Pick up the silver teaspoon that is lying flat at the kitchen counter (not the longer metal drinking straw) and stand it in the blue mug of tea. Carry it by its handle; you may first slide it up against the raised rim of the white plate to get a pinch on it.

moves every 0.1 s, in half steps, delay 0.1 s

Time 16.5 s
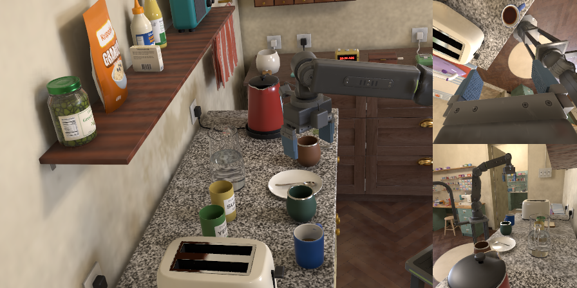C528 R533641509500600500584500554094

hold
R501508514500498500500
R500520536498492498495
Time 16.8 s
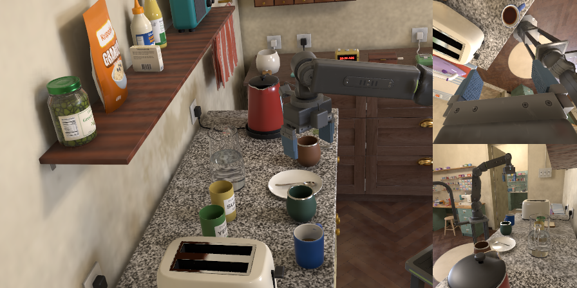C528 R533641510500600500584500554094

R500534562498488498500
R499544580498484498490
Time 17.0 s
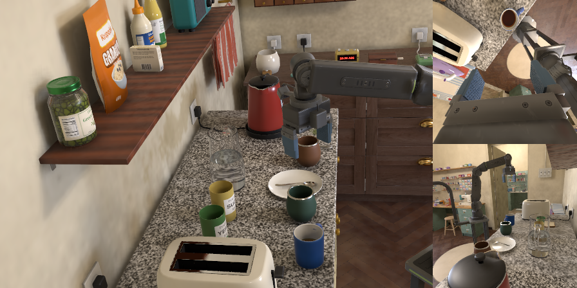C528 R533645517501600499582500558089

R500548590498482498500
R500550592496482496488
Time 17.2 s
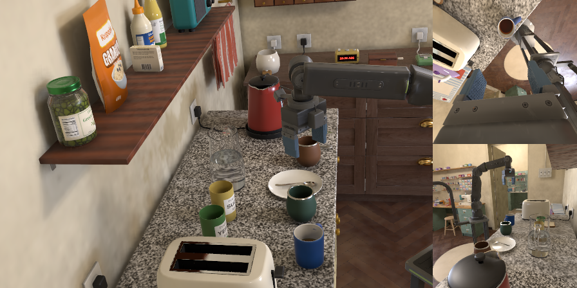C528 R533650526501600498578500563079

R500552592498482496500
R498552592498482498488
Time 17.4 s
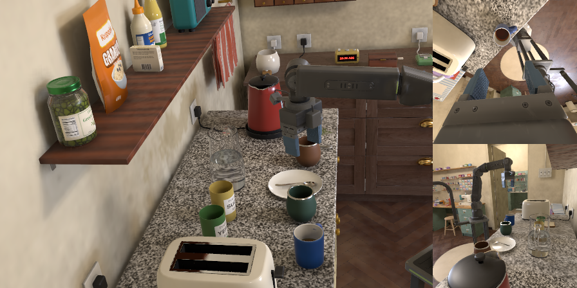C528 R533656536503600496573500568068

R500550592498480498500
R500550590498480496488
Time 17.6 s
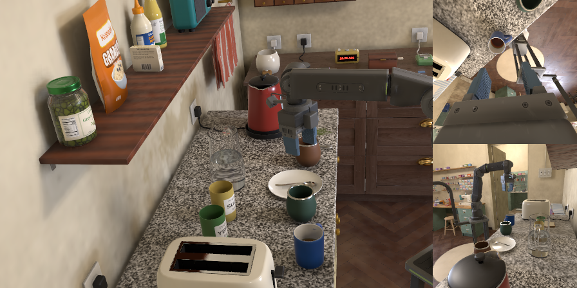C528 R533661546504600495568501573058

R500552590498482496500
R500554590498482498487
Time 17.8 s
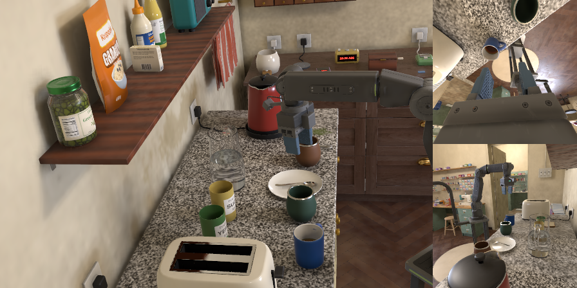C528 R533667556506600495563501578048

R500556588500482498500
R499558586500482496487
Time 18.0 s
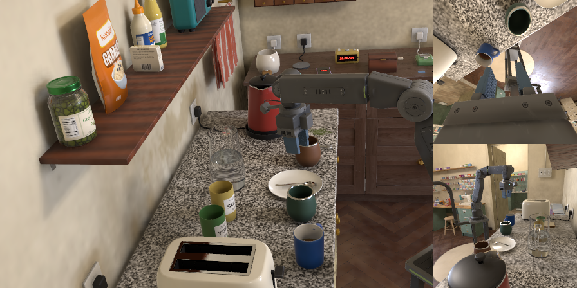C528 R533673566507600494557501582037

R499560586500482496500
R499562586498482496500
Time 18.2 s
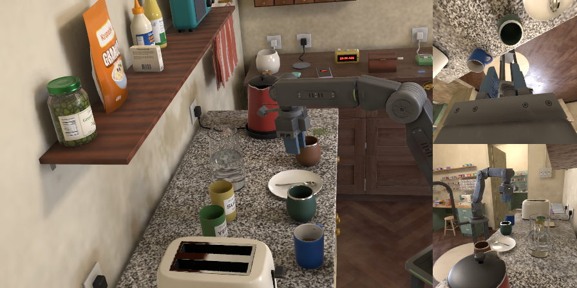C528 R533680575509599494551500586026

R499564584498482496500
R501566582500482496500
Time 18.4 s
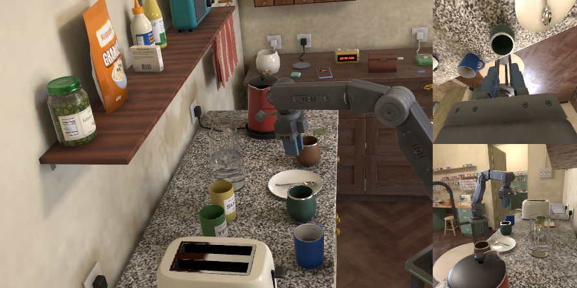C528 R533687584511599494545501589026

R501568578500480496500
R499570576500480496500
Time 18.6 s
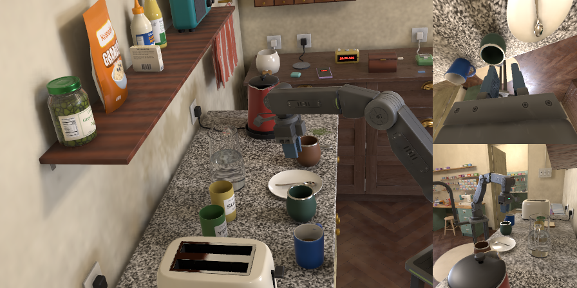C528 R533692591512599494541500591026

R499574574500482496500
R501578572500482498500
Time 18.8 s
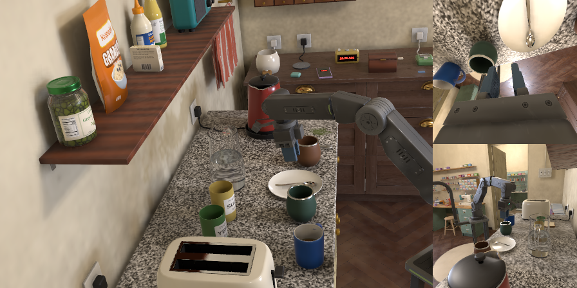C528 R533702601515599495532500595026

R500576562500484498500
R501570552500488498500
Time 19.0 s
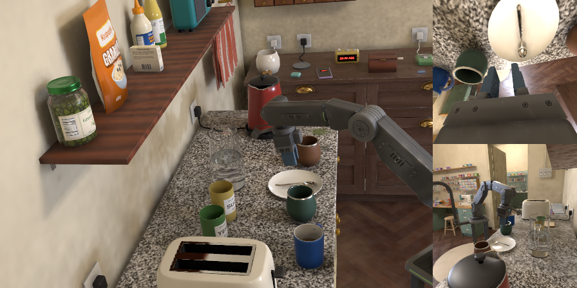C528 R533710608516599495526500597026

R501558540500492498500
R500544530
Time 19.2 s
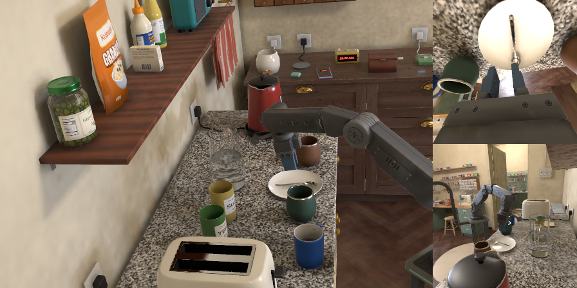C528 R533717613517598496523500597026

R499528516
R498512506
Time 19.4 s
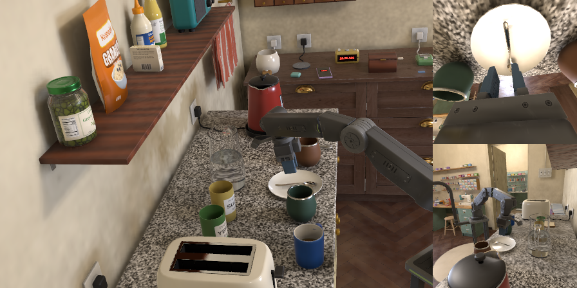C528 R533720615517598496523500597026

hold
hold
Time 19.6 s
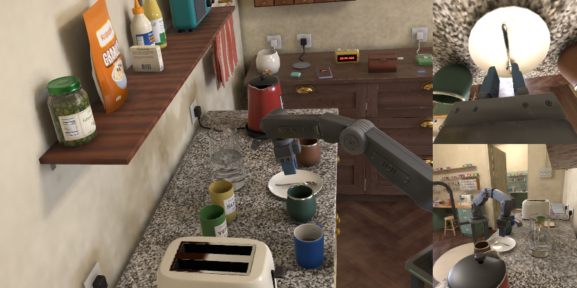C528 R533721615517598496523500597026

R498502500
R490516505
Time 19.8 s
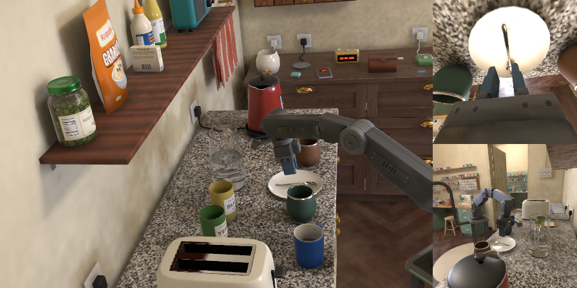C528 R532721615517598496523500597026

R481534511
R475550514
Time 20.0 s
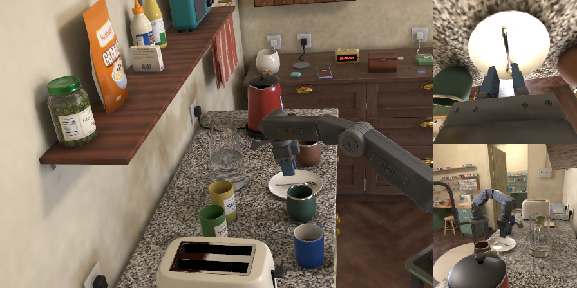C528 R531723616517598496523500597026

R475558514
R483552509
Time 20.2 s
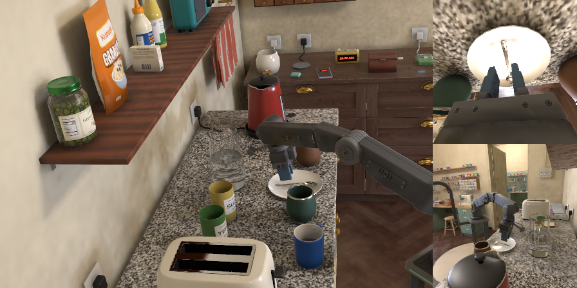C528 R528730617517598496523500597026

R492538504
R498522502
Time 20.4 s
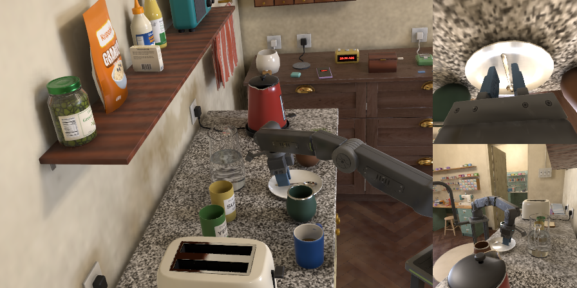C528 R527735618517598496523500597026

R500514500
R500506500
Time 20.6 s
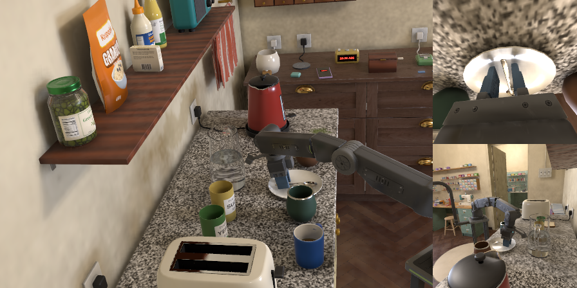C528 R527736618517598496523500597026

hold
R500500500500498500474
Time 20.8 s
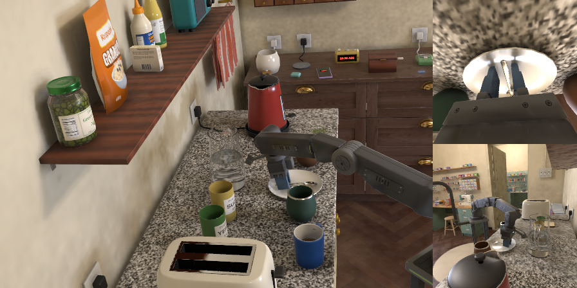C528 R527736618517598496523500597026

hold
hold
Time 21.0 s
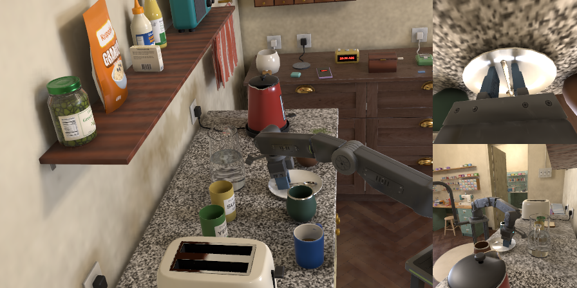C528 R527736618517598496522500598020

hold
hold
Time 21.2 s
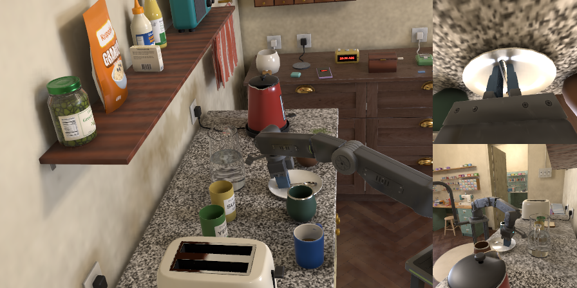C528 R527736618517598496522500598009

hold
hold
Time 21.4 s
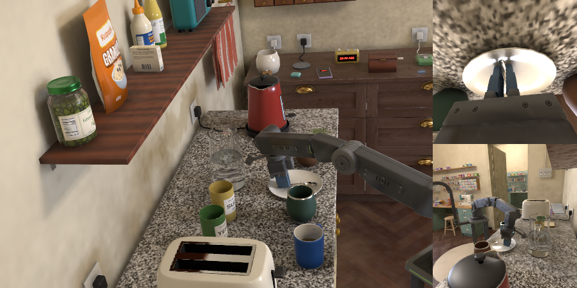C528 R527736618517598496522500598008

hold
R500480496500500502500
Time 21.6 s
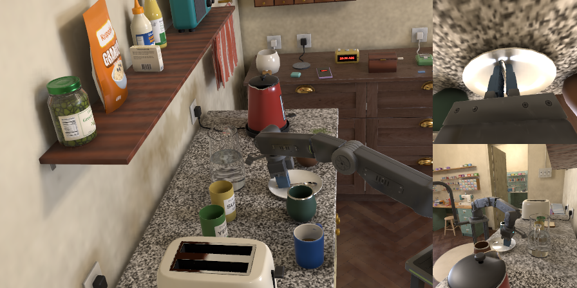C528 R527736618517598496522500598008

R498458492502498506500
R495432488503492512500
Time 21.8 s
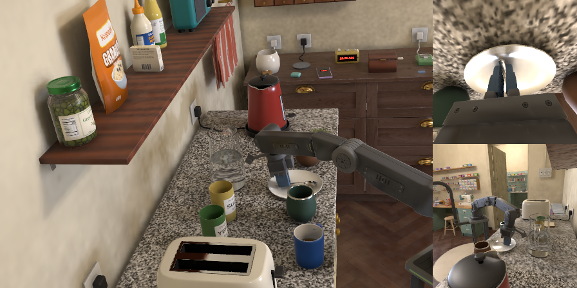C528 R527733618516599496522500598008

R497418482503488518500
R498404474503484522500
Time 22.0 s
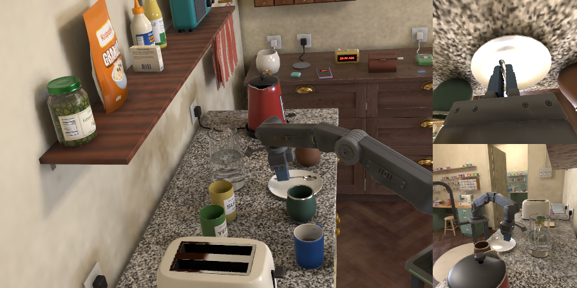C528 R526723615509600499517500599008

R498400466504484524500
R495402454502482526500
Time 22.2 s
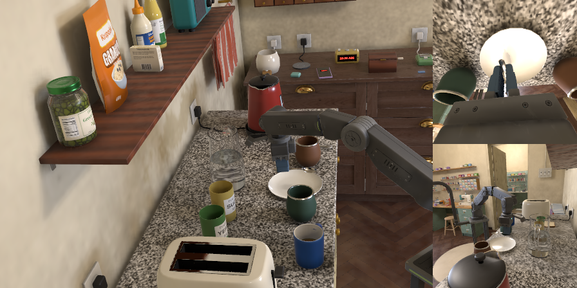C528 R526715613502600500512500599008

R494408444502482526500
R494418430502482526500
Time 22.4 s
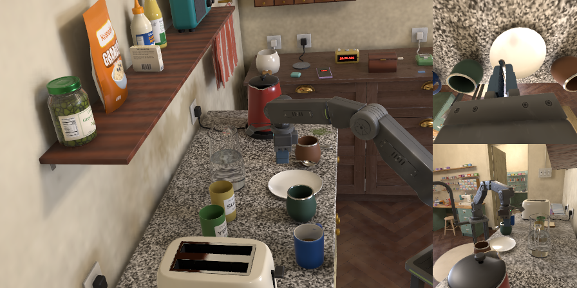C528 R525705608492600501506500600008

R491430418500482526500
R490446406498482526500
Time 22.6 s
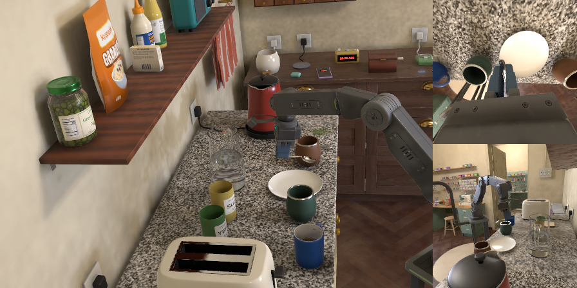C528 R524695597480598500497499600008

R492458400498482526500
R493468394496480528500
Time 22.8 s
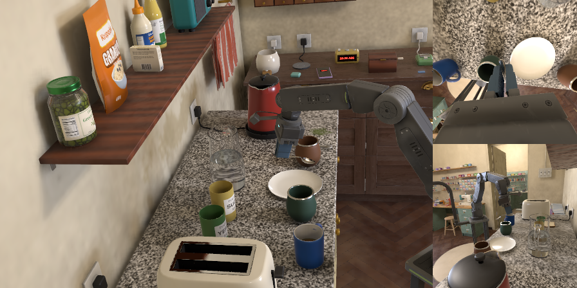C528 R523690587470595498491499600008

R493474392494478530500
R495478392494478530500
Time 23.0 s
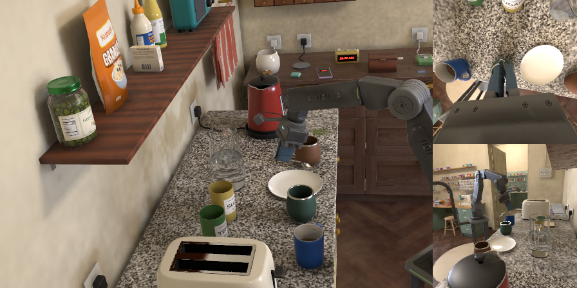C528 R523687575460591493483500599008

R497478394492480531500
R499480394492480529500
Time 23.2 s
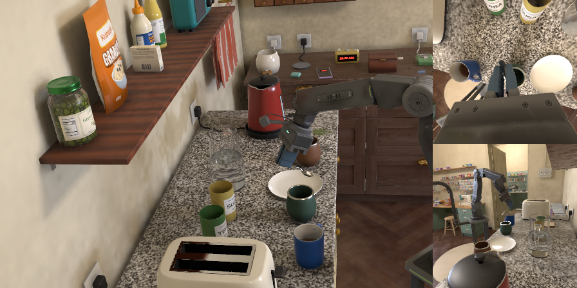C528 R522686566453588489477499597008

R501482396490478529500
R502484398488478529500
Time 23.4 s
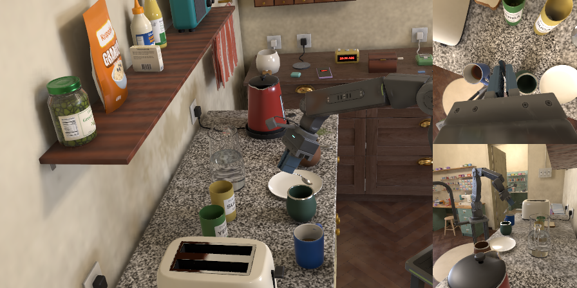C528 R523683552443580481468500595008

R502486402488478529500
R504492404488478529500
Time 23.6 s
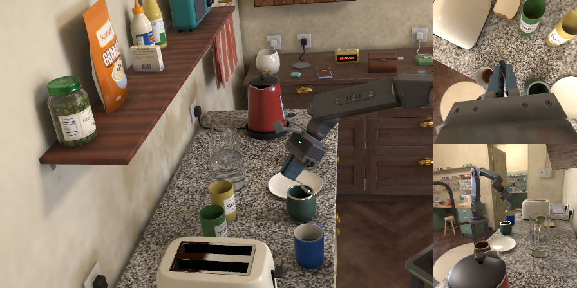C528 R523681541436572473461500592008

R504498410486478527500
R503504422485480523500
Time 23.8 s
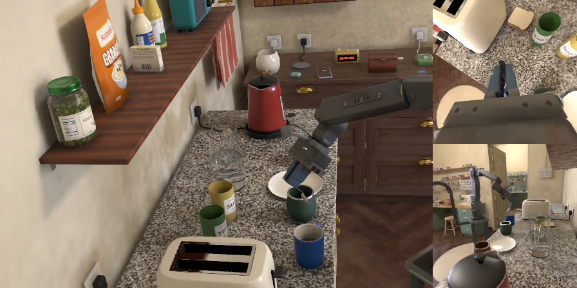C528 R523681531432564465454499589008

R504508436487484521500
R501512452493490512500
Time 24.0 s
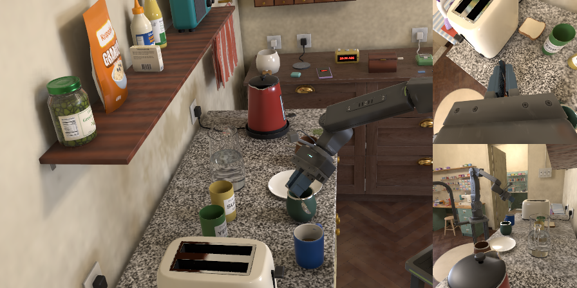C528 R524682524429557458449500586008

R496514464
R497510480
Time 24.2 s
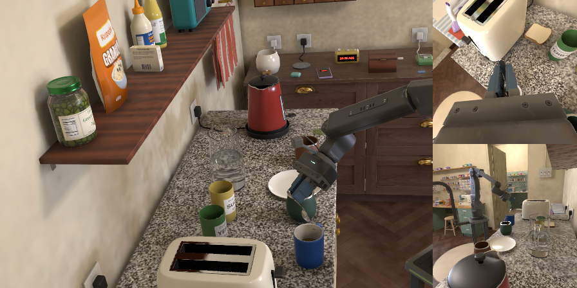C528 R523684520429555456447499585008

hold
hold
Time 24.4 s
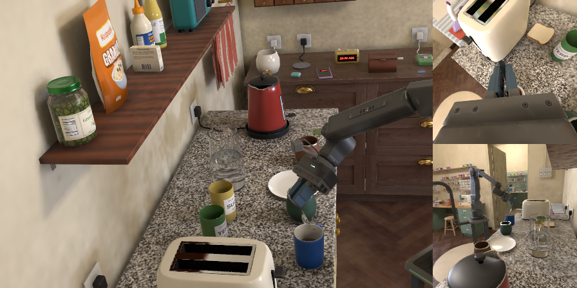C528 R523684519429555456447500585008

hold
R502518504
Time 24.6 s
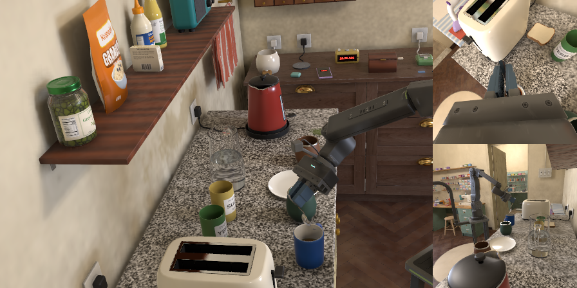C528 R523684519429555456447500585008

R506540506498500502500
R508560507
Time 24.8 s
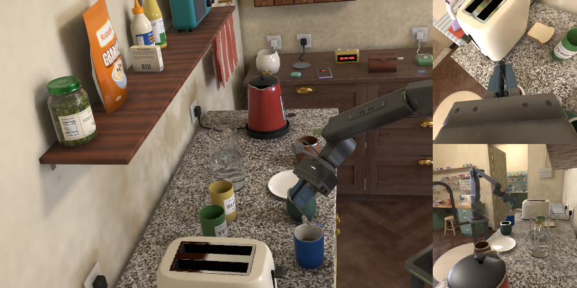C528 R524688520429554456447500585008

R511572509500498500500
R513576509
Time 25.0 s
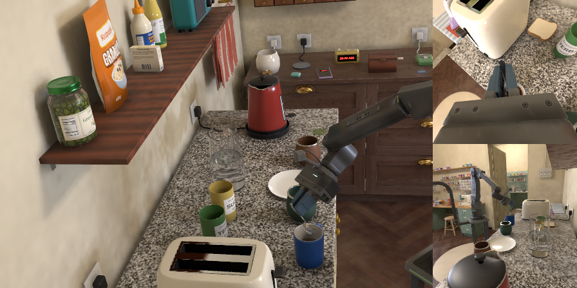C528 R525696521429554455446500584008

R513574509
R510562507
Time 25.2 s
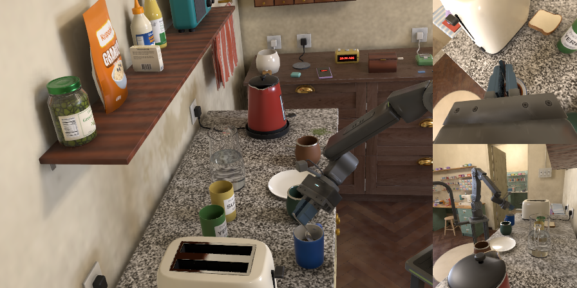C528 R526704522429554455446500584008

R508548505
R506532502
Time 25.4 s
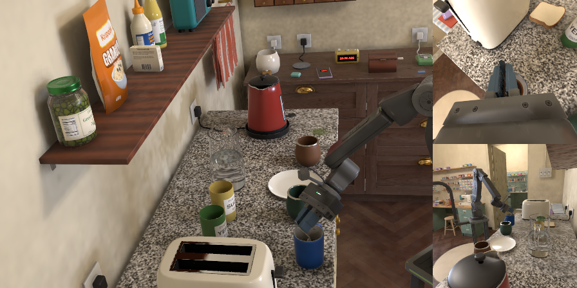C528 R527709522429554455446500584008

R504520502
hold
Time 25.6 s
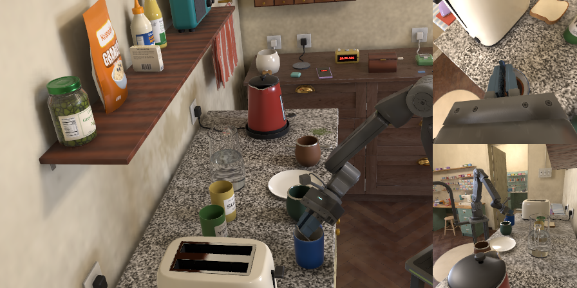C528 R528712522429554455446500584008

hold
R500500500
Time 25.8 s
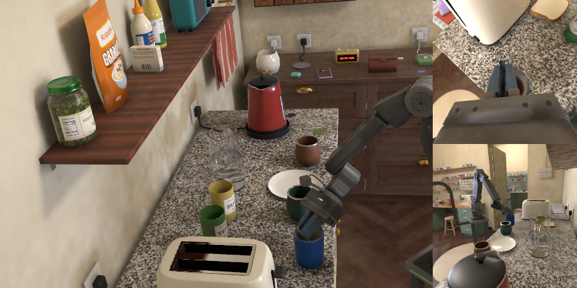C528 R528712522429554455446500584008

hold
hold
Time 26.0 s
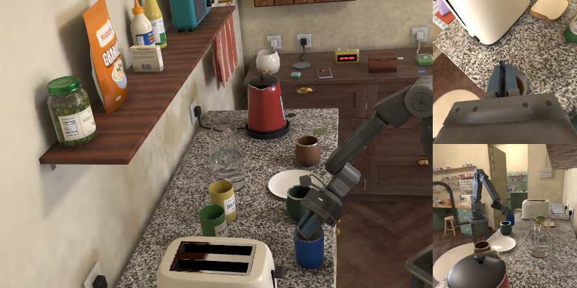C528 R528712522429554455446500584008

hold
R500500500500500500513
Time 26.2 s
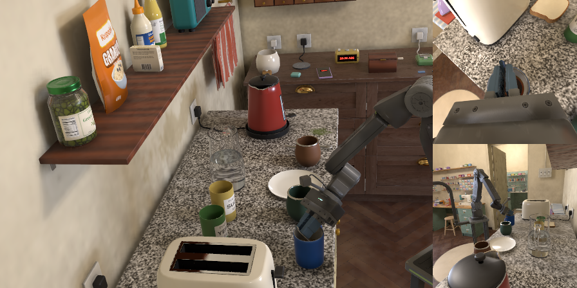C528 R528712522429554455446500584008

hold
hold
